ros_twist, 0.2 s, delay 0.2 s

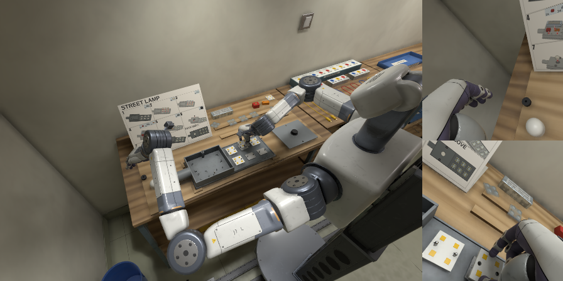R 490 37 69, 1 3 -100, 97 -22 0, 17, tips 15 26 124, 16 72 125, 7 45 63, -10 43 56, -22 42 51. L 543 513 201, 0 0 -100, -83 -55 0, 96, tips 15 12 123, 21 -106 124, 4 -106 125, -13 -107 122, -28 -104 102. Base. Camera -17 581 854, 57 -39 -72, -59 -80 -4

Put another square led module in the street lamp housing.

right_twist: {linear: {x: 0.002, y: 0.002, z: -0.031}, angular: {x: 0.00, y: -0.02, z: 0.01}}
right_gripper: {position: 0.002}
right_thumb: {thumb_x: 0.000, thumb_y: 0.000, thumb_z: 0.000}
right_index: {index_x: 0.000, index_y: 0.000, index_z: 0.000}
right_middle: {middle_x: 0.000, middle_y: 0.000, middle_z: 0.000}
right_ring: {ring_x: 0.000, ring_y: 0.000, ring_z: 0.000}
right_little: {little_x: 0.000, little_y: 0.000, little_z: 0.000}
left_twist: {linear: {x: 0.000, y: 0.000, z: 0.000}, angular: {x: 0.00, y: 0.00, z: 0.00}}
left_gripper: {position: 0.096}
left_thumb: {thumb_x: 0.000, thumb_y: 0.000, thumb_z: 0.000}
left_index: {index_x: 0.000, index_y: 0.000, index_z: 0.000}
left_middle: {middle_x: 0.000, middle_y: 0.000, middle_z: 0.000}
left_ring: {ring_x: 0.000, ring_y: 0.000, ring_z: 0.000}
left_little: {little_x: 0.000, little_y: 0.000, little_z: 0.000}
cmd_vel: {linear: {x: 0.000, y: 0.000}, angular: {z: 0.00}}
